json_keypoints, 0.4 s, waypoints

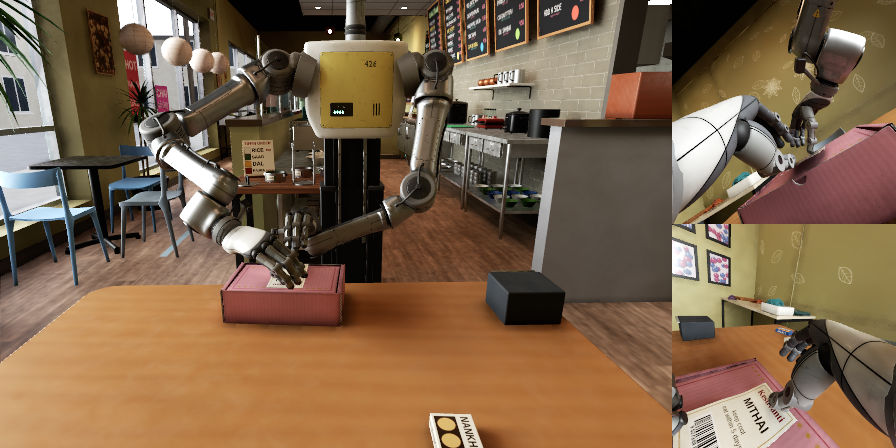R 634 -169 858, 3 61 -79, 78 47 40, 62, tips 12 13 134, 25 91 135, 7 90 135, -11 92 131. L 494 -173 865, 88 0 -48, -48 1 -88, 19, tips 16 -33 134, 25 -68 136, 7 -68 136, -11 -68 131. Base. Camera 1420 -93 1193, -96 2 -28, 2 100 0
{"right": {"points": [630.6, -242.7, 952.8, 601.9, -188.4, 842.0, 666.0, -149.6, 874.5], "thumb": [12.4, 12.7, 134.2], "index": [24.9, 90.8, 135.5], "middle": [6.7, 90.4, 135.4], "ring": [-10.9, 91.7, 131.0]}, "left": {"points": [388.9, -172.9, 922.5, 485.2, -173.1, 848.3, 503.7, -173.6, 882.4], "thumb": [15.6, -32.9, 134.2], "index": [25.1, -68.1, 135.8], "middle": [6.7, -67.8, 135.5], "ring": [-11.2, -68.0, 131.2]}, "base": [0.0, 0.0, 0.000]}

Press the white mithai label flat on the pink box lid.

{"right": {"points": [587.1, -236.8, 968.7, 560.1, -181.9, 857.2, 626.3, -143.0, 892.2], "thumb": [11.8, 10.3, 134.4], "index": [24.9, 91.2, 135.5], "middle": [6.7, 90.1, 135.4], "ring": [-10.9, 91.2, 131.0]}, "left": {"points": [392.3, -156.4, 951.1, 472.7, -160.3, 860.0, 497.4, -162.1, 890.2], "thumb": [15.5, -33.3, 134.1], "index": [25.6, -68.0, 135.9], "middle": [6.7, -67.9, 135.5], "ring": [-11.1, -67.6, 131.2]}, "base": [0.3, 0.0, 0.000]}
